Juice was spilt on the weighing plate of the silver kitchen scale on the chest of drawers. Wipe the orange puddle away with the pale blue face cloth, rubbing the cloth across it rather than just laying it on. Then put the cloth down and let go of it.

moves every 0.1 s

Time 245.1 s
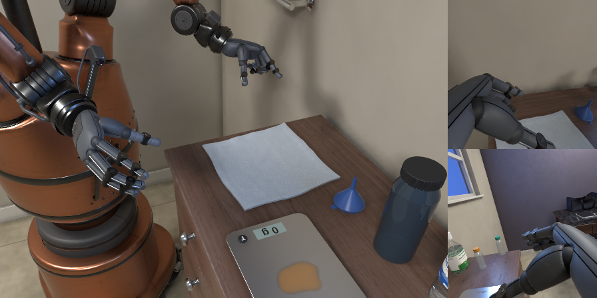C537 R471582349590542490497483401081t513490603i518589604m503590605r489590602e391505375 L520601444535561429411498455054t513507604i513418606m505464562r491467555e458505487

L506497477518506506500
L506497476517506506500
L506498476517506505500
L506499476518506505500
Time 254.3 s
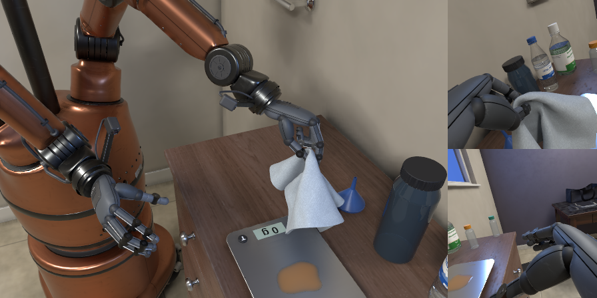C537 R471613349590542490497483401081t513490603i518589604m503590605r489590602e391536375 L534606373518584449407531520000t514453599i513443606m505462553r491464547e445547449

L510499447498512493500
L510499449498511493500
L508499458498509494500
L505499468499507495500
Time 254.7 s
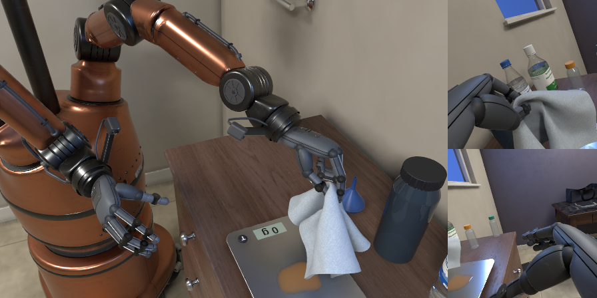C537 R471613349590542490497483401081t513490603i518589604m503590605r489590602e391536375 L538606353517582445414540532000t515453599i513443606m505462553r491464547e454564442

L503499483499504497500
hold
hold
hold
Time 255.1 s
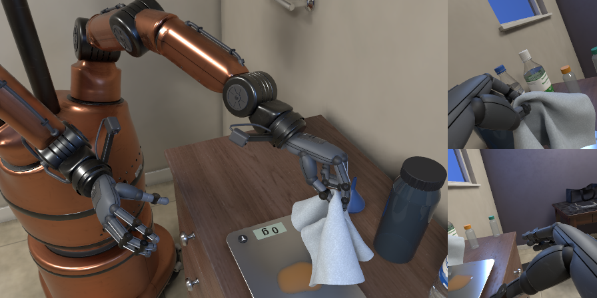C537 R471613349590542490497483401081t513490603i518589604m503590605r489590602e391536375 L538605351517581444416541534000t515453599i513443606m505462553r491464547e456569440

hold
hold
hold
hold
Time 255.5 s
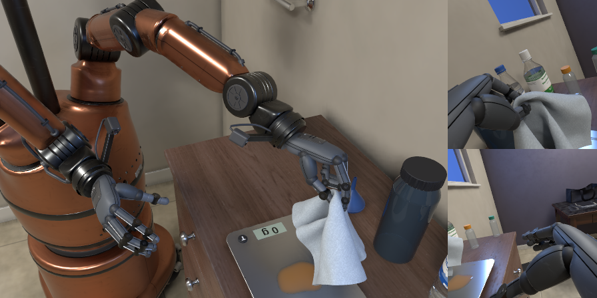C537 R471613349590542490497483401081t513490603i518589604m503590605r489590602e391536375 L538605351517581444416541534000t515453599i513443606m505462553r491464547e456569440

hold
hold
hold
hold
